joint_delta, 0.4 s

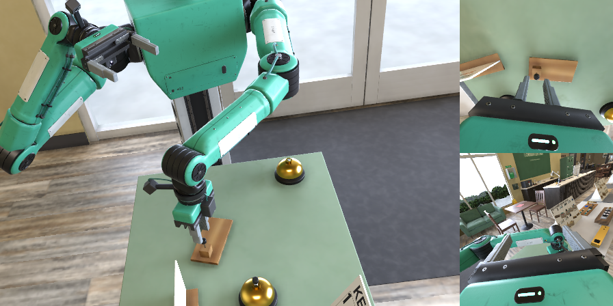R joints 62 53 -13 140 -113 76 38, 481 -223 454, 82 54 -17, 55 -84 -2, 110. L joints 87 -14 -88 43 -93 89 -72, 669 -189 90, -1 0 -100, -77 64 1, 30. Torso joints 579. Camera 1374 -256 878, -76 18 -63, 32 94 -12

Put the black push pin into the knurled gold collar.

R500500501500501500500500 L496501497502496493511496
